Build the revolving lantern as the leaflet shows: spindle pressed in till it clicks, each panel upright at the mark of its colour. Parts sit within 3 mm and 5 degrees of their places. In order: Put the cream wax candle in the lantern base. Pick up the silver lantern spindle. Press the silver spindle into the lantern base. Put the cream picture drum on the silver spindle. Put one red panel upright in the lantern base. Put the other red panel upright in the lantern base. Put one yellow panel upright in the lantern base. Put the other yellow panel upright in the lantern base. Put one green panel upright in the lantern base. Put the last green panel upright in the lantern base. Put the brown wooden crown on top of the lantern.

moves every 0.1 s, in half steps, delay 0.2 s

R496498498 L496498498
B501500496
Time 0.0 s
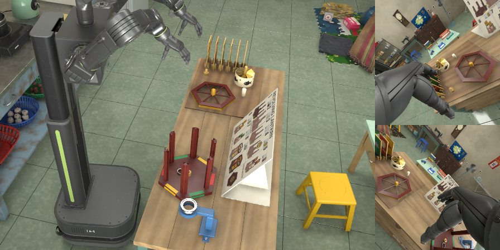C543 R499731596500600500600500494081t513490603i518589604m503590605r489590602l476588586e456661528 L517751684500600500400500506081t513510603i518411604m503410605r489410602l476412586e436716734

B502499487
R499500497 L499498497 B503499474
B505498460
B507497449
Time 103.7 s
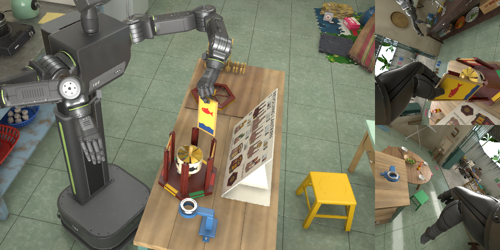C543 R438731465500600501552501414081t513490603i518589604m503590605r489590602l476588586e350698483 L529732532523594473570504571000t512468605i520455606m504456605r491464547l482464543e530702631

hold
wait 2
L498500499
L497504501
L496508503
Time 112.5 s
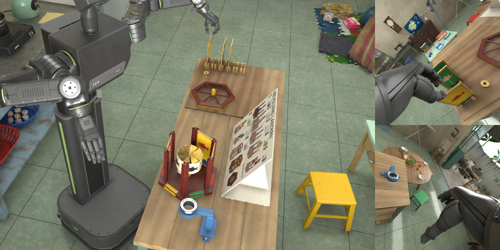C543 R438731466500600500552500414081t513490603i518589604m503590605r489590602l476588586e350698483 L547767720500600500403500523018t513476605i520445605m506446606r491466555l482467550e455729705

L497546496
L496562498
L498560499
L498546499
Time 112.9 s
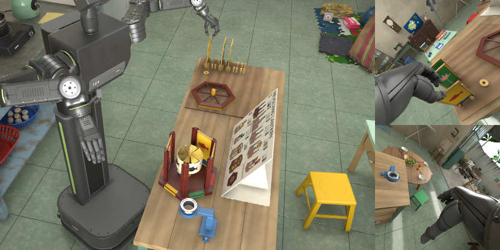C543 R438731465500600500552500414081t513490603i518589604m503590605r489590602l476588586e350698483 L547773720500600500403500523018t513476605i520445605m506446606r491466555l482467550e455731705

L498530499
hold
hold
hold
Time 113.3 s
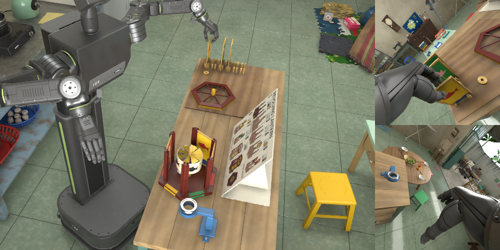C543 R438730466500600500552500414081t513490603i518589604m503590605r489590602l476588586e350698483 L547779720500600500403500523018t513476605i520445605m506446606r491466555l482467550e455733704

hold
Lt500494500i500504500m500506500
hold
Lt500494499i500505500m500506499
Lt500494499i500505500m500506499
Lt500495500i500505500m500506500
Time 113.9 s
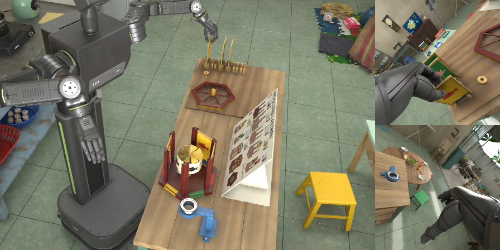C543 R438731466500600500552500414081t513490603i518589604m503590605r489590602l476588586e350698483 L547779720500600500403500523009t513471605i520449605m506451606r491466555l482467550e455733704

Lt500498500i500505500m500503500
Lt500501500i500505500m499499500
Lt500495498i500501499m499503498
Lt501490497i499502499m499505498r500500499l500500499
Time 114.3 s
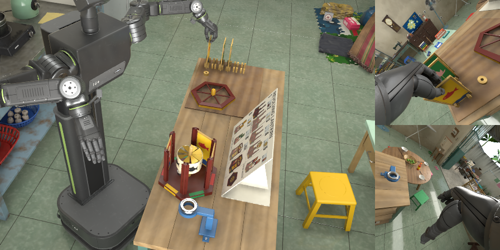C543 R438731465500600500552500414081t513490603i518589604m503590605r489590602l476588586e350698483 L547779719500600500403500523002t513469605i520454606m506454606r491466555l482467550e455733704

Lt501485495i499504498m500507497r500500497l500500498
L498488499i499505498m500507497
L498466499l501500498
L496434491r500500498l501500498
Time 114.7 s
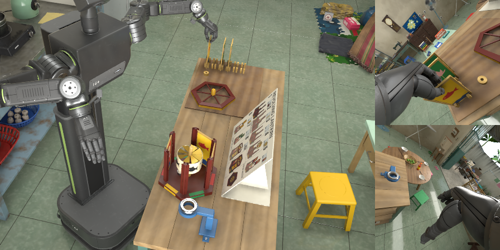C543 R438731466500600500552500414081t513490603i518589604m503590605r489590602l476588586e350698483 L547779720500600500403500523001t513468604i520454606m506455606r492466554l482467549e454733704

L494402477r500500498
L489386453
L482384432r500500498l500500498
L482394411500504500500e476466503
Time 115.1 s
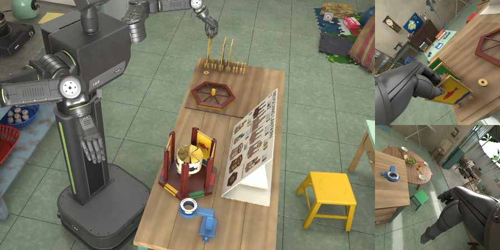C543 R438730466500600500552500414081t513490603i518589604m503590605r489590602l476588586e350698483 L546768718500600500403500523001t513468605i520454605m506455606r492466551l483467546e453728705

L484408394500508500500
L490428379500518500500r500499498l500499498
L495448368498526499500
L501466362498534499500
